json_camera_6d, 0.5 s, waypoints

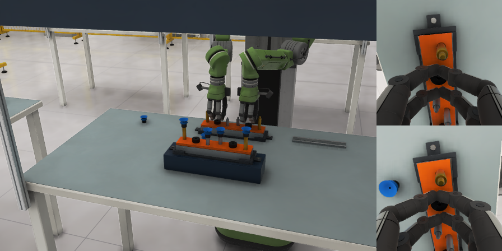R 120 -33 1622, 3 90 42, 43 -39 81, 0, tips 19 -8 143, 18 2 143, -18 7 144, -18 -3 140. L 243 -19 1581, 3 91 42, -43 39 -81, 0, tips 18 4 141, 18 -5 146, -18 -4 141, -18 6 145. Base. Camera 726, -3 -91 -42
{"right": {"position": [0.120, -0.033, 1.622], "rotation": [-0.904, -0.160, 0.398, 0.428, -0.395, 0.813], "gripper": 0.000, "thumb": [0.019, -0.008, 0.143], "index": [0.018, 0.002, 0.143], "middle": [-0.018, 0.007, 0.144], "ring": [-0.018, -0.003, 0.140]}, "left": {"position": [0.243, -0.019, 1.581], "rotation": [0.902, 0.155, -0.402, -0.430, 0.391, -0.814], "gripper": 0.000, "thumb": [0.018, 0.004, 0.141], "index": [0.018, -0.005, 0.146], "middle": [-0.018, -0.004, 0.141], "ring": [-0.018, 0.006, 0.145]}, "base": [0.000, 0.000, 0.000]}

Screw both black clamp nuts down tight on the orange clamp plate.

{"right": {"position": [0.120, -0.024, 1.626], "rotation": [-0.999, 0.013, 0.031, 0.022, -0.420, 0.907], "gripper": 0.000, "thumb": [0.019, 0.002, 0.138], "index": [0.018, -0.013, 0.134], "middle": [-0.018, -0.013, 0.134], "ring": [-0.018, 0.010, 0.133]}, "left": {"position": [0.244, -0.011, 1.585], "rotation": [0.999, -0.020, -0.033, -0.022, 0.421, -0.907], "gripper": 0.000, "thumb": [0.019, 0.003, 0.138], "index": [0.018, 0.005, 0.141], "middle": [-0.018, 0.003, 0.138], "ring": [-0.018, -0.005, 0.139]}, "base": [0.000, 0.000, 0.000]}
